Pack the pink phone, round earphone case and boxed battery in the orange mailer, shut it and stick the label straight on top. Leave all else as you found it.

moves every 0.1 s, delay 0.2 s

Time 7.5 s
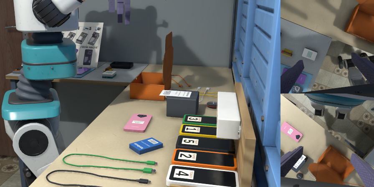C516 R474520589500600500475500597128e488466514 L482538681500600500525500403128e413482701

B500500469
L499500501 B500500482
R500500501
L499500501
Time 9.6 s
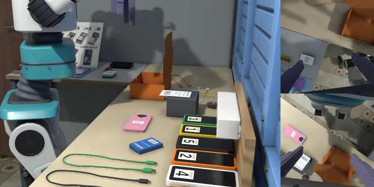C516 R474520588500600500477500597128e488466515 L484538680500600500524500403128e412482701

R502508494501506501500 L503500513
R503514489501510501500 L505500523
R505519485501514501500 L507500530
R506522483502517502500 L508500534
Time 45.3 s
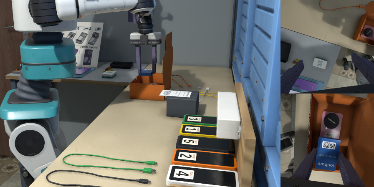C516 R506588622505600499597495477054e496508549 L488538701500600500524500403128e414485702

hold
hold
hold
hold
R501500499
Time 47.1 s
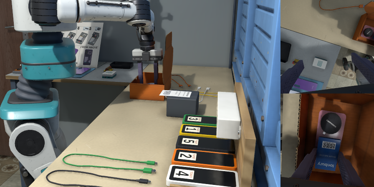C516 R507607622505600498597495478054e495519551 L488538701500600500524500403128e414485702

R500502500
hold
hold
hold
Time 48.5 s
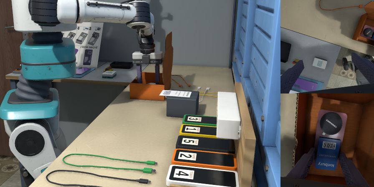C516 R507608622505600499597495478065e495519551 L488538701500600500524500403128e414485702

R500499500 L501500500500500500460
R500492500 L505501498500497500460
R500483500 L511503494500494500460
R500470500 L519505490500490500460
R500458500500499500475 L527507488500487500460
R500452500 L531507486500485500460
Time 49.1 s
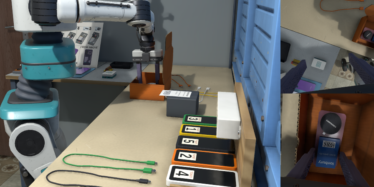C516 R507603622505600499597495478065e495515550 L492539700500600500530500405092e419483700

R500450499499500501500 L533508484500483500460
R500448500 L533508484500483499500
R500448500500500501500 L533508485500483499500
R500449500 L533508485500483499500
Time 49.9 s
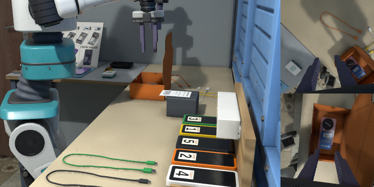C516 R507558622504600500598496478040e494492548 L520546686499600499572500431040e448484684

R509458480 L528510479500483499500
R513468470500500501500 L524512475500483499500
R515479462 L519514473500483499500e517505479
R516494458500500501500 L512514472500484500500
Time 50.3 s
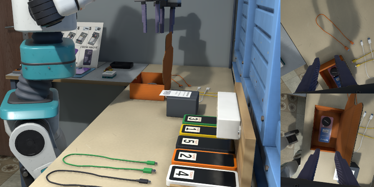C516 R510538615503600500598497478040e494484541 L533551677499600500588500452040e459488673

R517507457 L506513473500486500500
R516521462499500502500 L501511478500489499500
R512532470 L499507486500493499500
R508540481 L499503494500497500500
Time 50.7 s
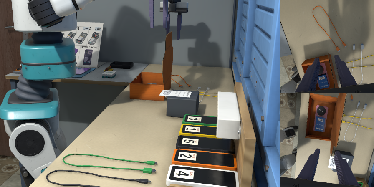C516 R518537597502600501598498478040e499486523 L538557665499600500596501474040e462489668

R504541489
R502533494
R501522498500500501500
R500511500
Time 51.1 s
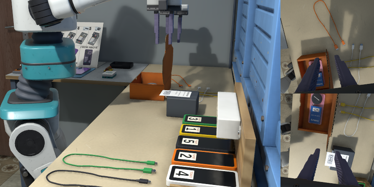C516 R521554589500600500598499478040e502494516 L537558662500600500598500478040e462489668

hold
hold
R500503500 L499504500
R500508500 L499508500
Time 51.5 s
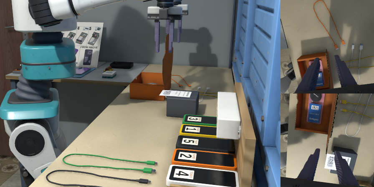C516 R521558589500600500598500478040e502496516 L537558662500600500598500478040e462489668

R499515500 L499515501500499500500
R499520501 L499520501
R500522501 L499523501
R500521500 L500521500
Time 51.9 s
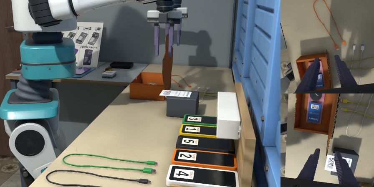C516 R521564589500600500598500478040e503499516 L537564662500600500598500479040e462491670

R500517500 L500516499
R500511500 L500510500
Re500499500 L500505500
R500501500 L500502500
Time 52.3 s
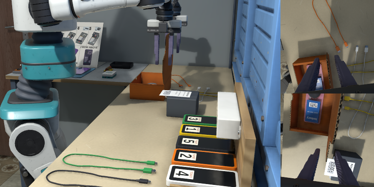C516 R521572589500600500598500478040e504502516 L537572663500600500598500479040e463494671

hold
R500500500500500500460 L500500500500500500460
hold
hold
hold
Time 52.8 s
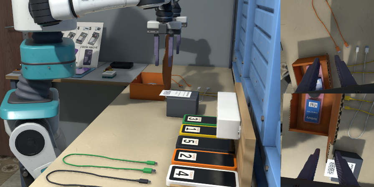C516 R521572589500600500598500478040e503502516 L537572663500600500598500479040e463494671

hold
hold
hold
hold
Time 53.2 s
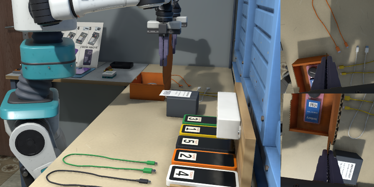C516 R521572589500600500598500478002e503502516 L537572663500600500598500479002e463494671

hold
R499500500500503500500 L499500500500498500500
R497500501500506500500 L497500500500494500500
R496500501500510499500 L495500500500489499500
R494500502500514499500 L493500500500486499500
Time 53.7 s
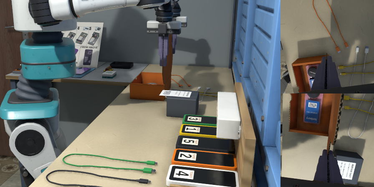C516 R520572589500600500596500472002e503501516 L536572663500600500599500485002e462493671

R493500503500517499500 L492500500500484500500
R493500504500518499500 L492500500500482500500e493499509
R493500504500518499500 L492500500500481500500e493498508
R493500505501518499500 L492500499499482500500
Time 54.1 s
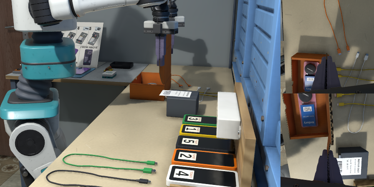C516 R517572590502600500588498452002e503500517 L533572663502600500600498507002e459492675

R494500505501518499500 L492500498499482500500
R494500505501518499500 L492500498499482500500
R495500506501518499500 L492500497499482500500
R495501506501519499500 L493500497499482500500e493501508
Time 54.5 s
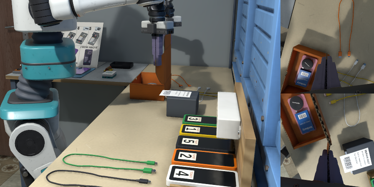C516 R514572592503600499571497430002e503500518 L530572662503600499594497534002e456489678

R495501506501518499500 L493501496499482500500e493502508
R496501507500518499500 L493501496499482500500
R496501507501518499500 L493501496499482500500
R497501507501518499500 L493500495499482500500
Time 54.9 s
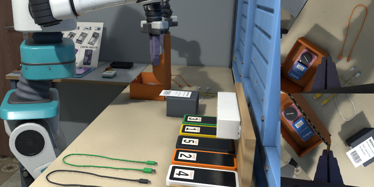C516 R512572595504600499548497413002e503499521 L527572661504600499581497559002e453489681

R497501507501518499500 L494500495499482500500
R498501507501518499500e498495508 L495501494499482500500
R498501507501518499500 L495501494499482500500e496503505
R498501507501518498500 L495501494498482499500
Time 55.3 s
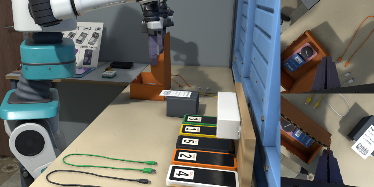C516 R511572598505600499523498403002e502497524 L524573659506600499562497579002e451487682

R498501508501518498500 L495501494498482499500
R499501508501518498500 L495501494498482499500
R498502508501517496500 L495502494497483497500
R496503507500515493500 L493503495496484495500
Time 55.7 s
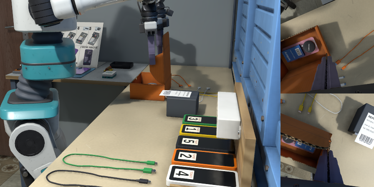C516 R510573601508600498495499400002e501496528 L522573656508600498538499593002e449487685

R493505507500512490500 L491505497496487492500e480502518
R491507506499509488500 L490507499496491489500e474509524
R489509505497505485500 L488510502495495486500e467517529
R487510503497502484500 L487511503496499485500e464521528
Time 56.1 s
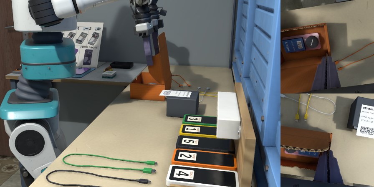C516 R507575604522597495476501403002e499493534 L518575654522597496519500598002e440488692

R488511502496500484500 L489511503497501485500e465521524
R491510501496499486500 L491511503497501486500e469524519
R493508501497499489500 L493509502498501490500e477521513
R495505500498499493500 L495506501499501494500
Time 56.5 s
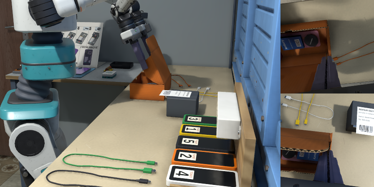C516 R502580605545589490476501403002e494491546 L514580656545589490519501598002e424498703

R498502500
R500501500 L499501500500500500500
hold
R500500500500500499500
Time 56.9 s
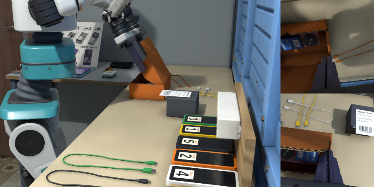C516 R501581605550586489477501403002e492491549 L512581656550586489520501598002e420501705

hold
L500500500500500500520
hold
hold
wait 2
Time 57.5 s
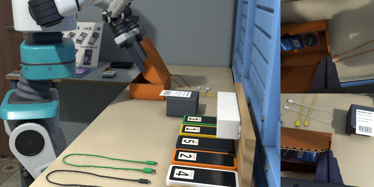C516 R501581605550586489477501403002e492491550 L512581656551585489520501598010e420501705

hold
L500499501
L496494502499501502500
L491486504498501503478
L485474506497502505500
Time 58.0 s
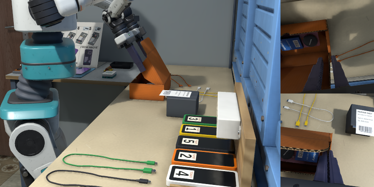C516 R501581605550586489477501403002e492491550 L511580656549586488521502598022e419501706

L478465506496503507500
L475459504495503508500
L475458501495503508500
L482461491495504509500
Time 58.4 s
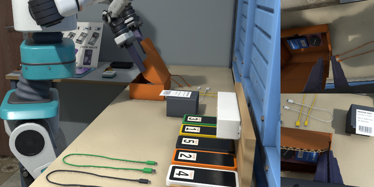C516 R501581605550586489477501403002e492491550 L503566659541589481523509597000e409500707

L491465479495504509500
L503473467495503509500e528476489
L511481459495503509500e539474484
L514488457495503508500e540479482
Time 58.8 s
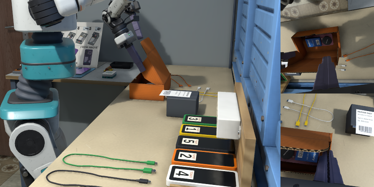C516 R501581605550586489477501403002e492491550 L499551650529592473526520594000e414493705

L513494460496503507500
L506502471496502505500
L498508483497502502500
L493511494497501496500
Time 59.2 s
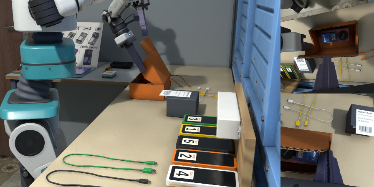C516 R501581605550586489477501403002e492491550 L504548634517593466527529592000e429487698

L491511500497500491500
L491510503497500489500
R500500500500500500520 L492510502498500489500
R501499500500500500500 L494509502498500491500
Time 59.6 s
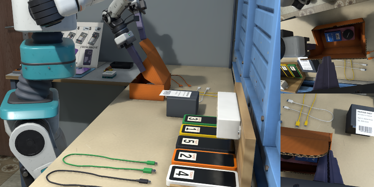C516 R501581605550586489477501403002e492491550 L500552632527589462531529590000e422491702

R500498500 L495508502499500494500
R497493500
R492485500 L499504501500500500500
R486481501
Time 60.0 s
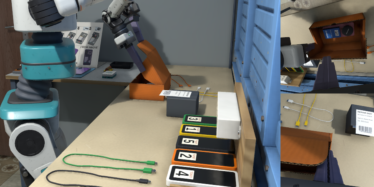C516 R501580605551585489477501403022e492490550 L498553633536585461534527590000e415495705

R483480501
R485483499
R489487494
R495492482
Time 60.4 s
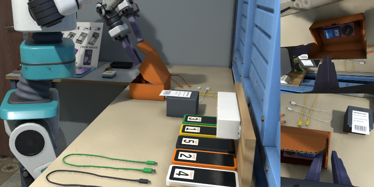C516 R494571605551586489477501403022e490485550 L498553633536584460535527590000e414495706

R501494471500500501500
R516494470504499505500
R532493476508498509508
R542496488510498511500
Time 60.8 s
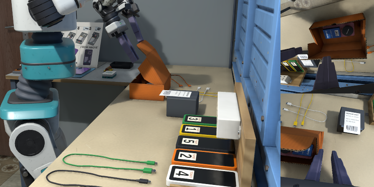C516 R495568595548587492478503403022e494482537 L498553633536584460535528590000e414495706

R545501501511498512538
R542510513512497512500
R538519523513497512540
R534526529513497512540
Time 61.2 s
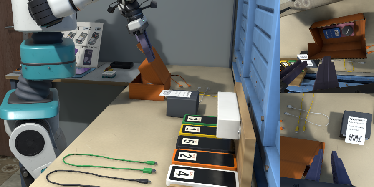C516 R514569594532594509480516403022e501490515 L498553633536584460534527590000e414495706

R530531533513497512540
R526534535512497511540
R522535536511497510528
R518537536
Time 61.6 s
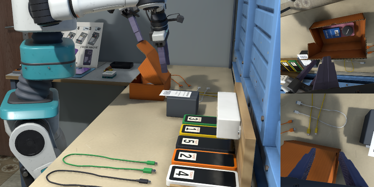C516 R527581608513595527480530407083e504506516 L498553633536584460534527590000e414495706

R514537536503499501500
R508532534
R503526530
R498516523
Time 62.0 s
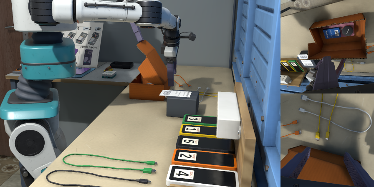C516 R534597622507594533480534408090e502519531 L498553633536584460535527590000e414495706

R494508515
R496502508
hold
hold
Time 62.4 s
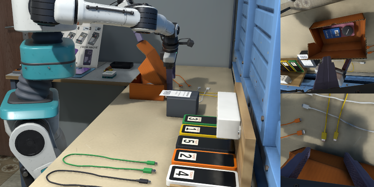C516 R533601629507594533480534408090e500522538 L498553633536584460535527590000e414495706

hold
L499506501499500498500
L497509501499500495500
L495513502499500492500
L494516502498500490500
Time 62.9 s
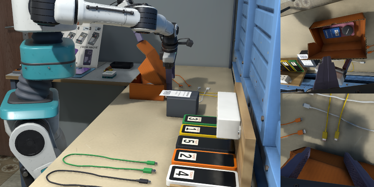C516 R533601629508594534480534408090e500522538 L498554633538583460535527589000e412497707

R500499500 L494521502497500490500
R498496501 L494526502498500491500
R497491502500497501500 L497530501499500494500
R495486502500494501500 L498532501499500496500
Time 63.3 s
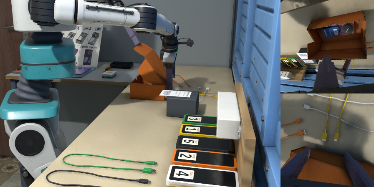C516 R533600629508594533480534408090e500522538 L494560634550575457539524589000e400505709

R493486502500490500500 L499532501499500497500
R493488502500488500500 L500530501499500498500
R494492501500486501500 L501529501
R493496500500485501500 L501527500500500499500
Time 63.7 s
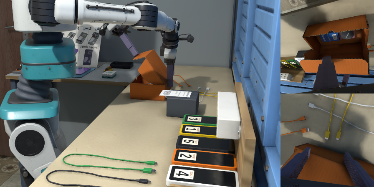C516 R532595629505594534490535407090e500520537 L493573634555571456541523588000e399510709

R493500500500485501500 L501525500
R492502500499485501500 L501523501
R493504499499487500500 L501521501
R494506499500490500500 L501518501
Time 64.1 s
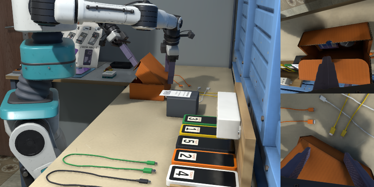C516 R530593629496594534511535407090e500521539 L493584634555570456541523588000e402512709

R495508499 L500515501
R496509499 L500512501
R497510499 L501509501
R498511499 L501506501
